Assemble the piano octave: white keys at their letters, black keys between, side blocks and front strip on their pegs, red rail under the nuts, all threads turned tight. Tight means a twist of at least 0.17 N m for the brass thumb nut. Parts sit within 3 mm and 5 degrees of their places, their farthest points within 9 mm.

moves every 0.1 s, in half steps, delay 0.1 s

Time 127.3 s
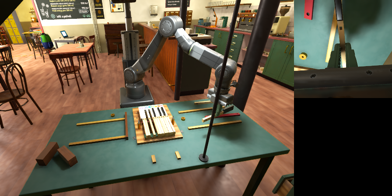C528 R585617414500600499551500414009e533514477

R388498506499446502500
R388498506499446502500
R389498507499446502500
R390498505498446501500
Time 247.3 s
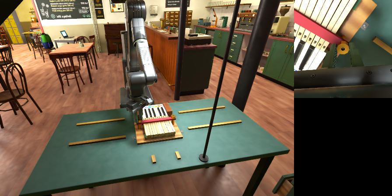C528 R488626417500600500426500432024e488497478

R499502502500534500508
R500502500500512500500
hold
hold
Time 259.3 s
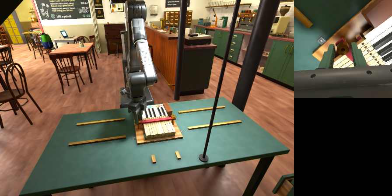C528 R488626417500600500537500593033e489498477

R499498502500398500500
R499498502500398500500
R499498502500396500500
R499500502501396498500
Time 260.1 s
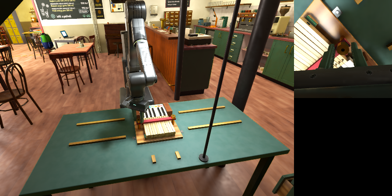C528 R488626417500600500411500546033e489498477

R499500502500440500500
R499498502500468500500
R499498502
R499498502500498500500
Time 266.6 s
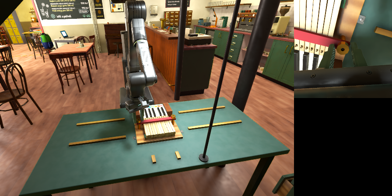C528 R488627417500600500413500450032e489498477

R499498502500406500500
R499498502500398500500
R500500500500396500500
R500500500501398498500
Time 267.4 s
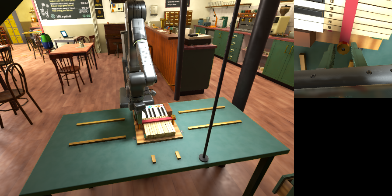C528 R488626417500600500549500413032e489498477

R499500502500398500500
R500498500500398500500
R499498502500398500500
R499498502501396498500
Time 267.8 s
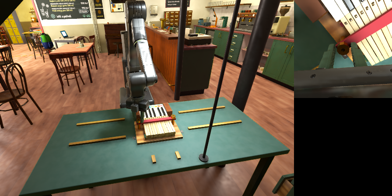C528 R488626417499600500596501473032e489498477

R499500502502396499500
R500500500500398500500
R500500500500398500500
R499498502500396500500
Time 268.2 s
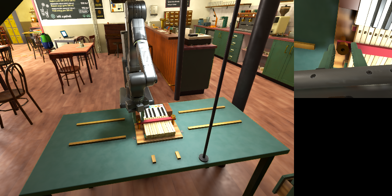C528 R488627417500600500587500548032e489498477

R499498502500396500500
R499498502500398500500
R499498502500398500500
R499500502500398500500
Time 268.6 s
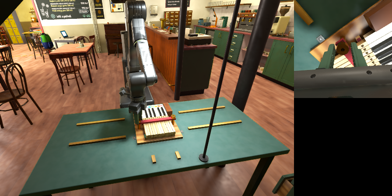C528 R488626417499600500528500596032e489498477

R499500502500398500500
R500498500501396498500
R500498500501396498500
R499500502500398500500
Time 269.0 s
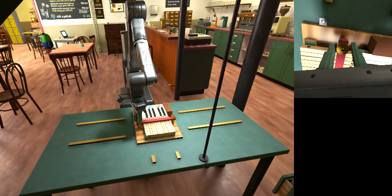C528 R488626417500600500452500588032e489498477

R499500502500398500500
R499498502500396500500
R499498502500400500500
R499498502500418500500
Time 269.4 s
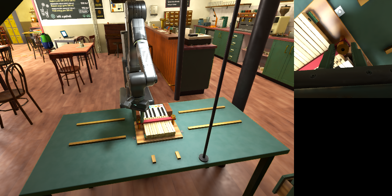C528 R488626417499600500404499528032e489498477

R500500500500440500500
R500500500500466500500
hold
R499498502
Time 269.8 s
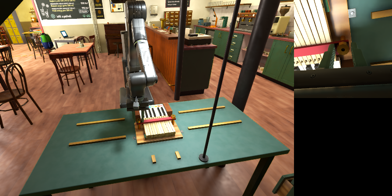C528 R488627417499600500400499490032e489498477

R499498502500502500493
hold
hold
hold
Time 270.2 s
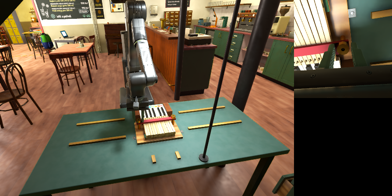C528 R488626417499600500400499491032e489498477

R499500502500500500493
hold
R499500502500500500493
hold
R499500502500500500493
R499500502500500500504
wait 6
R499500502500526500500
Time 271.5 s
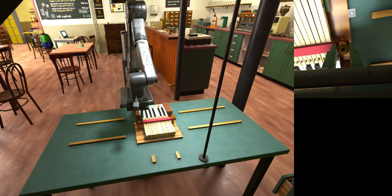C528 R488626417499600500400499491023e489498477

R499500502500556500500
R499500502500580500500
R499500502500594500500
R499500502498602499500
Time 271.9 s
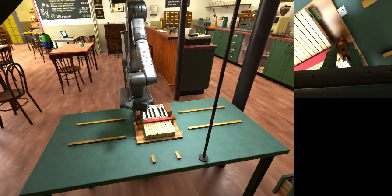C528 R488626417500600501407499537023e489498477

R499498502498604501500
R499498502499602502500
R499498502500602500500
R499498502500602500500
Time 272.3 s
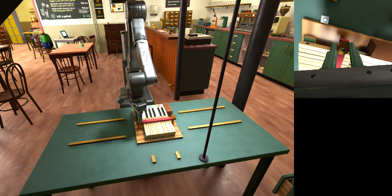C528 R488627417500600500460500592023e489498477

R499498502499602502500
R499498502499604502500
R499498502500604500500
R499498502500602500500
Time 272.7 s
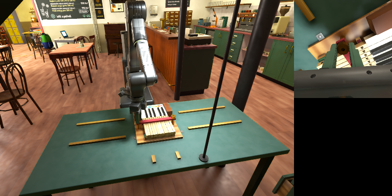C528 R488627417500600500527500596023e489498477

R499498502499602502500
R499498502499604502500
R499498504499602502500
R499498504499602502500
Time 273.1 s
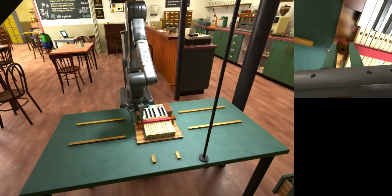C528 R488627417500600501591500541023e489498477

R499498504499604502500
R499498504499604502500
R499498504499602502500
R499498502499602502500
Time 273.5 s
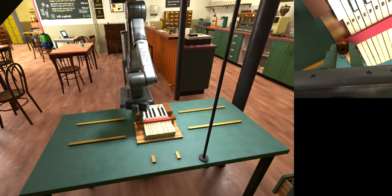C528 R488627417500600501593500464023e489498477

R499498502499602502500
R499498502499602502500
R499498502499602502500
R499498502501604502500
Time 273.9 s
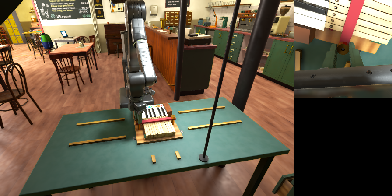C528 R488627417501600500542500409023e488498477

R499498502501604502500
R499498502501602502500
R499498502501602502500
R499498502501602502500
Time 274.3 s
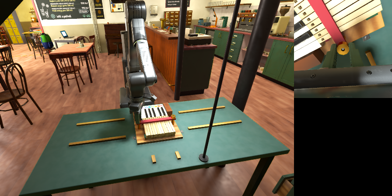C528 R488627417500600500466500406023e489498477

R499498502500600500500
R499498502500584500500
R499498502500562500510
R499498502500534500509
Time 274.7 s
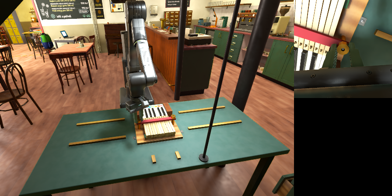C528 R488627417500600500414500448023e489498477

hold
hold
R499498502
hold
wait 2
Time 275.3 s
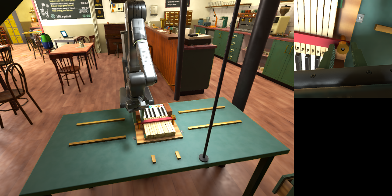C528 R488626417500600500410500457032e489498477

hold
R499500502500472500500
R499500502500442500500
R500498500500420500500
R500498500500406500500
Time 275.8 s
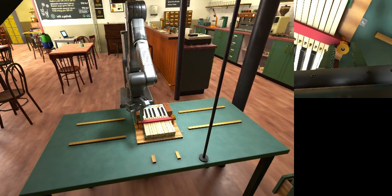C528 R488627417499600500426500433032e489498477

R499498502500400500500
R499500502501398498500
R499498502501396498500
R499498502500398500500
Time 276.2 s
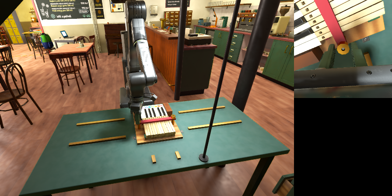C528 R488627417500600500493500400032e489498477

R499498502500398500500
R500500500500396500500
R500500500500398500500
R499500502502398501500
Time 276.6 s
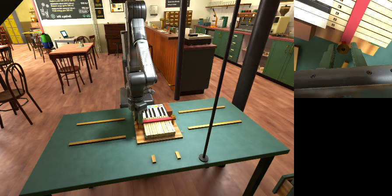C528 R488627417500600500566500425032e489498477

R499498502502396501500
R499498502501396498500
R499498502501398498500
R499500502500398500500
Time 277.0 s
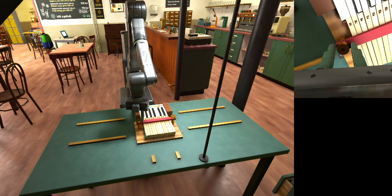C528 R488626417500600501600500493032e489498477

R501500502500398500500
R499498502500398500500
R500498500500398500500
R500500500500396500500
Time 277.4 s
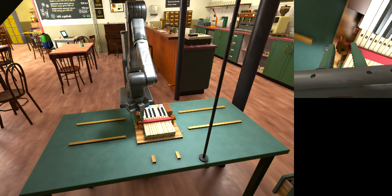C528 R488626417500600500582500557032e489498477

R499500502500396500500
R499498502500398500500
R499498502500398500500
R499498502500398500500
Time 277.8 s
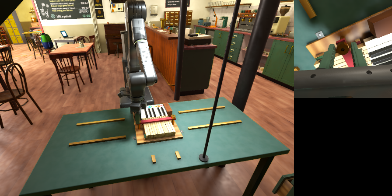C528 R488626417499600500508500600032e489498477

R499498502501398498500
R500500500502396499500
R500500500500396500500
R499500502500398500500
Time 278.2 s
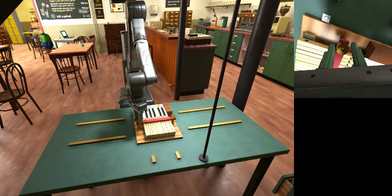C528 R488627417500600501435499576032e489498477

R499498504500398500500
R499498502500400500500
R500498500500418500500
R500500500500440500500
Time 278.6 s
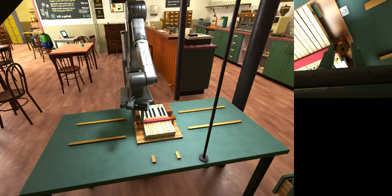C528 R488626417499600500401499512032e489498477

R499500502501466498500
hold
hold
R499498502500500500493
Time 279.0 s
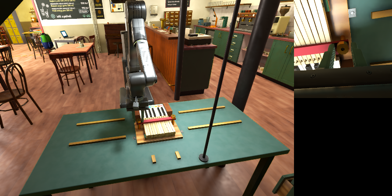C528 R488627417500600501400500491032e489498477

hold
hold
R500500500500502500493
hold
hold
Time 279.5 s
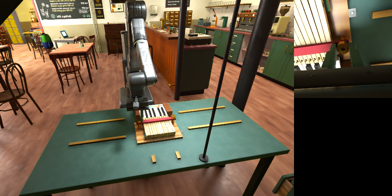C528 R488626417500600501400500491024e489498477

hold
R500500500499500502493
R500500500500500500504
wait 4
R499500502499526502500
R499500502499556502500
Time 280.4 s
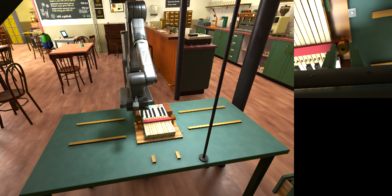C528 R488626417500600501400500494024e489498477

R499500502499580502500
R499500502499596502500
R498498501499602502500
R498498501499602502500
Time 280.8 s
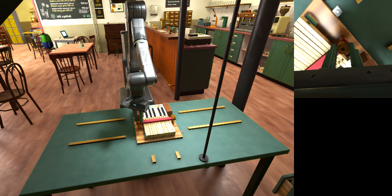C528 R488627417500600501416500554024e489498477

R498498501499602502500
R498498501499602502500
R498498501501602502500
R498498501501604502500
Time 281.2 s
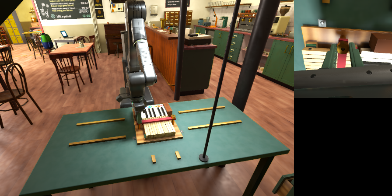C528 R488627417501600500478500598024e488498477

R498498501501604502500
R497498503501602502500
R497498503501602502500
R497498503501602502500
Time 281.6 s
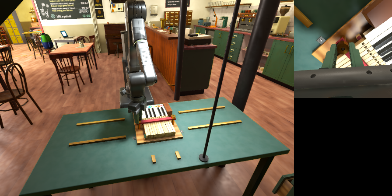C528 R488627417500600500554500584024e489498477

R497498503501604502500
R499498504499604502500
R499498504499602502500
R499498504499602502500
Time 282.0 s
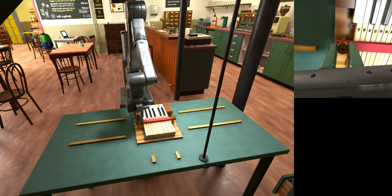C528 R488627417500600500598500522024e489498477

R499498504499604502500
R499498504501604502500
R499498504501602502500
R499498504501602502500
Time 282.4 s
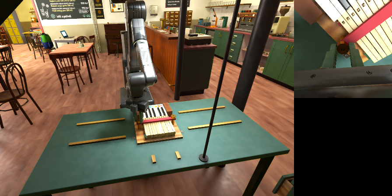C528 R488627417500600500584500446024e489498477

R499498504501604502500
R501498504500604500500
R499498502500606500500
R499498502500482500504
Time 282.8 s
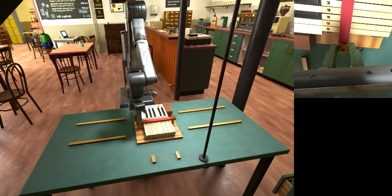C528 R488627417500600500524500403025e489498477

R499498502500436500504
hold
R499498502500498500504
hold
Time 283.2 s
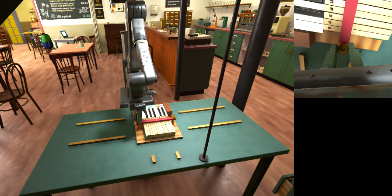C528 R488627417500600500540500409023e489498477

R499498502500504500500
R499498502500522500500
R499498502500540500500
R499498502500550500500
R499498502499548502500
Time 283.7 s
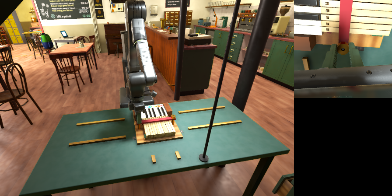C528 R488627417500600500526500403023e489498477

R499498502499532502500
hold
hold
R499498502500518500500
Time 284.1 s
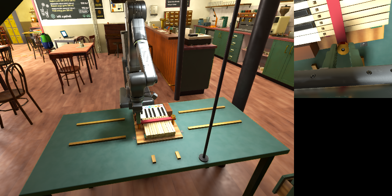C528 R488627417500600500505500400023e489498477

R499498502500530500500
R498498501500536500500
R498498501500534500500
R498498501500524500500
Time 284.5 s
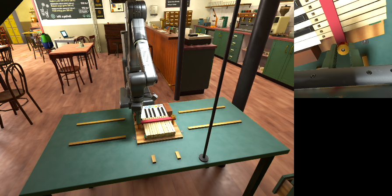C528 R488627417500600500489500401024e489498477

R499498502
hold
hold
R499498502500504500510
R499498502500504500509
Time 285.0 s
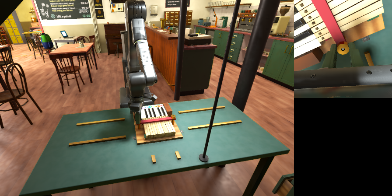C528 R488627417500600500480500402024e489498477

hold
hold
hold
hold
hold
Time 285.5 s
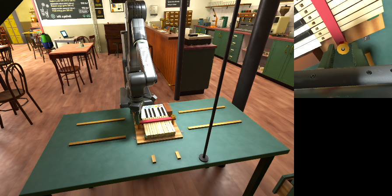C528 R488627417500600500479500402034e489498477

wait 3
R499484502
R501464502500496500500
R503444509500484500500
R505436518500472500540
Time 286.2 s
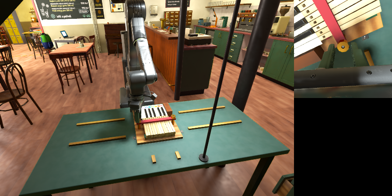C528 R488623417500600500480500402033e488496480

R509440526500460500540
R511450533500450500540
R514462538500446500540
R514468538500444500540
